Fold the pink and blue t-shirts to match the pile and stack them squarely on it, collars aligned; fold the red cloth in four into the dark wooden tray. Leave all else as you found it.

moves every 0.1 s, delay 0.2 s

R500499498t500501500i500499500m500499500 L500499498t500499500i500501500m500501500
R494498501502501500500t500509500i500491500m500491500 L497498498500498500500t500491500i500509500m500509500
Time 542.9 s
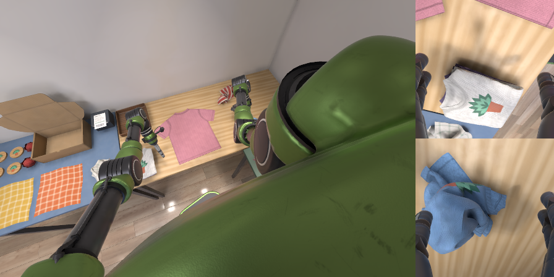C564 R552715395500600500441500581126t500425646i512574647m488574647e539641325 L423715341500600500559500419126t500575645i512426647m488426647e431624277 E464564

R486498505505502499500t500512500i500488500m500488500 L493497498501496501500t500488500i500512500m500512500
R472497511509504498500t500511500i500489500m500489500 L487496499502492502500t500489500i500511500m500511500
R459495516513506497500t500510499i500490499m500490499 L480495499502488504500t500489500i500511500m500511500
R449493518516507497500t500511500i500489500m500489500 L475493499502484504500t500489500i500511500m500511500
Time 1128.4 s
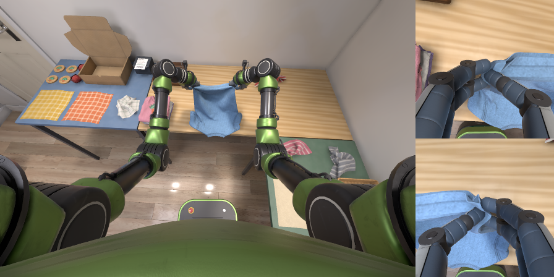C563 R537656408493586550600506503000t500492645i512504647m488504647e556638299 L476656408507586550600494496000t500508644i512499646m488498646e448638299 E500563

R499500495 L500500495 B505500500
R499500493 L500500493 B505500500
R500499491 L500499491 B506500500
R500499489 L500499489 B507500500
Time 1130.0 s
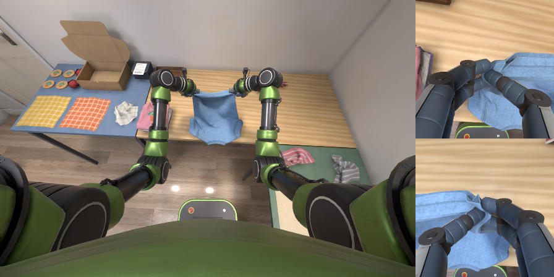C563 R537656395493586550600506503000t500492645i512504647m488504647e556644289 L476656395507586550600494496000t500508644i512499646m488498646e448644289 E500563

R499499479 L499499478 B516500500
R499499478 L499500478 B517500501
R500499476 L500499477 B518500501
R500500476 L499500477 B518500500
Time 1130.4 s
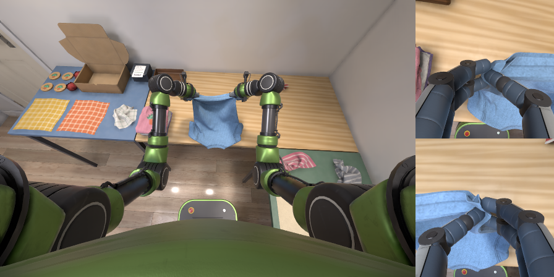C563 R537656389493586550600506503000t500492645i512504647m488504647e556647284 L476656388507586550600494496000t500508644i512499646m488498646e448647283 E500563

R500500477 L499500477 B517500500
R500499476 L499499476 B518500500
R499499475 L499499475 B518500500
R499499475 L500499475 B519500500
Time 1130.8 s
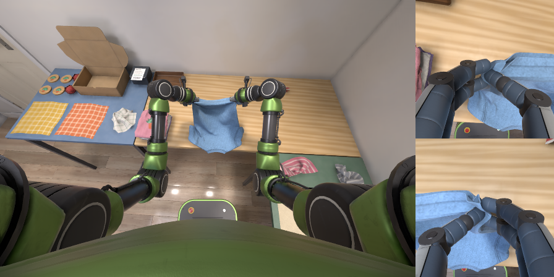C563 R537656382493586550600506503000t500492645i512504647m488504647e556649278 L476656381507586550600494496000t500508644i512499646m488498646e447649277 E500563

R499500476 L500500476 B518500500
R500499476 L500499476 B518499500
R500500476 L500500476 B518499500
R500499475 L500499475 B519500500
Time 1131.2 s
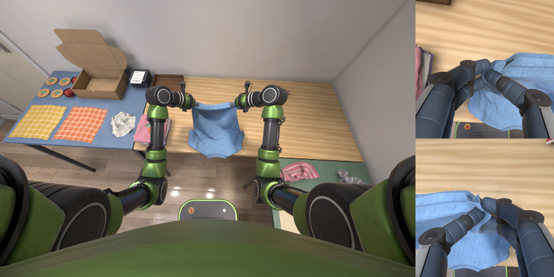C563 R537656374493586550600506503000t500492645i512504647m488504647e556651272 L476656374507586550600494496000t500508644i512499646m488498646e447651271 E500563

R500500476 L500499475 B518500500
R499500476 L499500476 B518500500
R499499477 L499500476 B518500500
R500499476 L500499476 B518500500
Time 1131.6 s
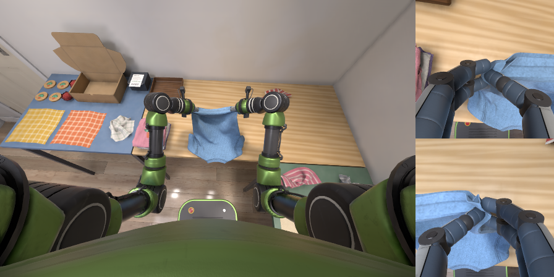C563 R537656367493586550600506503000t500492645i512504647m488504647e555653265 L476656367507586550600494496000t500508644i512499646m488498646e446653265 E500563

R500499478 L500499478 B517500500
R500500477 L500499478 B516500500
R500499478 L500499478 B516500500
R500499478 L499499478 B516500500
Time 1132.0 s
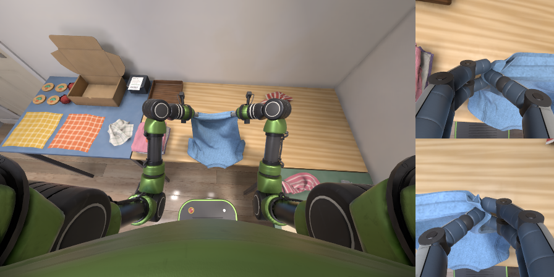C563 R537656360493586550600506503000t500492645i512504647m488504647e555654259 L476656359507586550600494497000t500508644i512499646m488498646e446654258 E500563

R500499480 L499500480 B515500500
R500500481 L499500481 B514500500
R499500481 L500500481 B514499500
R499500481 L500499481 B513500500
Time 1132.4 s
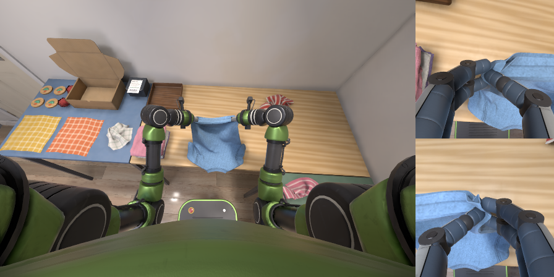C563 R537656353493586550600506503000t500492645i512504647m488504647e555655253 L476656353507586550600494496000t500508644i512499646m488498646e445655253 E500563

R500499483 L500499483 B512500500
R500499484 L500499484 B512500500
R499499485 L499499485 B511499501
R500500486 L500500486 B510500501
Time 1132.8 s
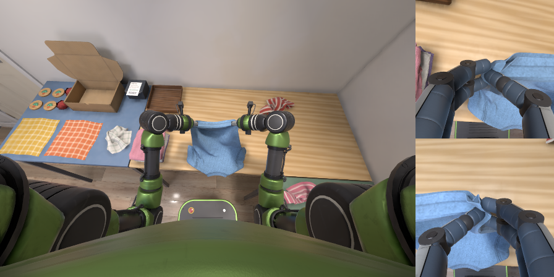C563 R537656347493586550600506503000t500492645i512504647m488504647e554655247 L476656347507586550600494496000t500508644i512499646m488498646e444655247 E500563

R500500487 L500500487 B509500500
R500499487 L500499487 B509500499
R499500489 L500499489 B508500500
R500499490 L500499490 B507500500
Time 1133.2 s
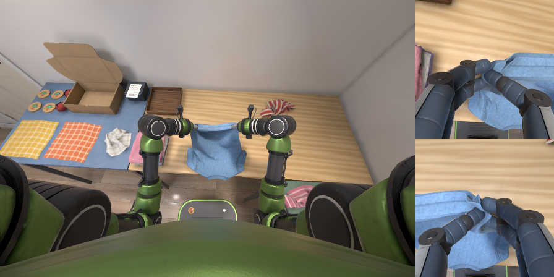C563 R537656343493586550600506503000t500492645i512504647m488504647e554655243 L476656343507586550600494497000t500508644i512499646m488498646e444655243 E500563

R500499492 L500500492 B505500500
R500499492 L499500492 B504500500
R500499493 L500499493 B504500500
L499499494
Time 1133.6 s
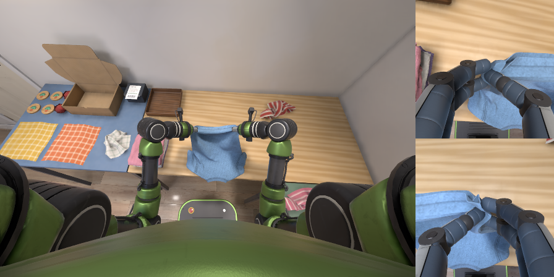C563 R537656340493586550600506503000t500492645i512504647m488504647e554655240 L476656340507586550600494496000t500508644i512499646m488498646e443655240 E500563

R500500497 B502500500
R500500498 L500500498
hold
hold
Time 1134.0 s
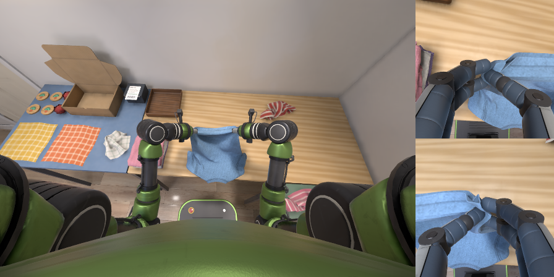C563 R537656339493586550600506503000t500492645i512504647m488504647e554655239 L476656338507586550600494496000t500508644i512499646m488498646e443655239 E500563

hold
hold
hold
R500504505499500500500 L500503505499500500500
R500508511497500500500 L500508512497500500500
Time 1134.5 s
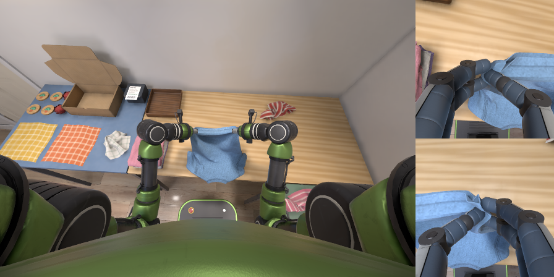C563 R537656339493586550600506503000t500492645i512504647m488504647e554655238 L476656338507586550600494496000t500508644i512499646m488498646e443655239 E500563

R500515521495500500500 L500515521495500501500
R501520528494500499500 L500520528494500501500
R501524533493500499500 L501524533493500501500
R501526534493501499500 L501525535493499501500
